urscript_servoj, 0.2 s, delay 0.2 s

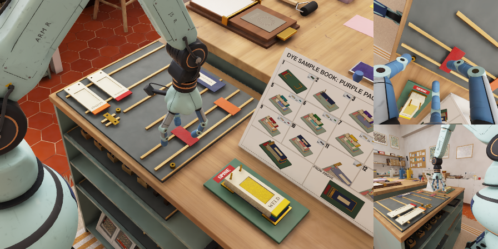R joints 12 31 117 2 28 -14, 406 -88 81, -4 0 -100, 100 1 -4, 71, tips 0 -62 146, 29 17 147, -30 17 146. Torso joints 303. Base. Camera -174 -638 880, 53 48 -70, 70 -72 3
servoj([0.2030, 0.5456, 2.0464, 0.0361, 0.4867, -0.2479])
rq_move(128)
set_thumb([0.000, -0.062, 0.146])
set_index([0.029, 0.017, 0.147])
set_middle([-0.030, 0.017, 0.146])
set_torso([0.303])
set_base([0.000, 0.000, 0.0000])

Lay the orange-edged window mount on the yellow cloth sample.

servoj([-0.0166, 0.5210, 2.1217, 0.0228, 0.4291, -0.0176])
set_middle([-0.029, 0.017, 0.146])
